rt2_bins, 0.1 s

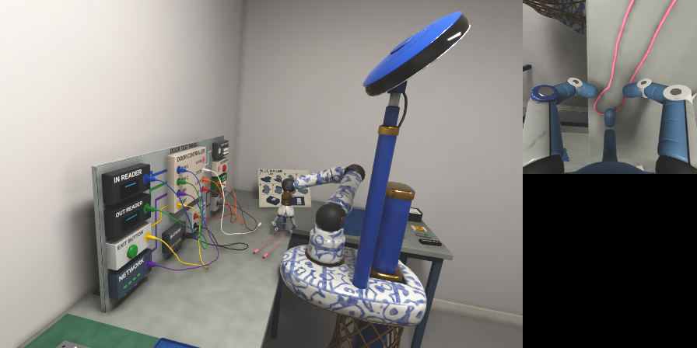R 266 -304 29, 0 1 -100, 92 -40 0, 40, tips 0 -28 133, 24 14 133, -24 14 132. Base. Camera 137 1055 663, 19 -95 -24, -97 -22 8

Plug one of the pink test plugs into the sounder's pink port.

0 128 128 142 128 128 128 182 128 128 128 128 128 128 128 128 128 128 128 128
